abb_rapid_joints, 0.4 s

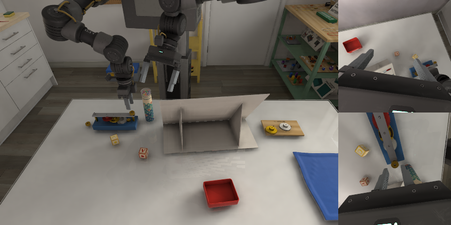R joints 82 8 -113 104 -69 -13 87, 418 -73 136, 0 -1 -100, -99 -15 0, 34. L joints 102 24 -102 127 -74 -31 -7, 530 117 349, 56 -18 -81, -30 -95 0, 110. Torso joints 826. Base. Camera 1126 356 758, -72 -24 -65, -27 96 -5
T_ROB_R: MoveAbsJ [82.4,8.3,-112.7,104.4,-69.0,-13.1,86.6], vmax, fine, tool0;
T_ROB_R: g_MoveTo 34.0;
T_ROB_L: MoveAbsJ [102.0,24.4,-101.6,126.8,-74.4,-30.9,-6.7], vmax, fine, tool0;
T_ROB_L: g_MoveTo 110.0;
Set_torso [826.3];
Set_base [0.0,0.0,0.0];

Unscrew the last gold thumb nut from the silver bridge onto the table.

T_ROB_R: MoveAbsJ [79.7,8.1,-112.9,102.0,-68.1,-15.0,89.9], vmax, fine, tool0;
T_ROB_L: MoveAbsJ [101.9,24.4,-101.6,126.7,-74.4,-30.9,-6.8], vmax, fine, tool0;
Set_base [0.1,0.0,0.0];
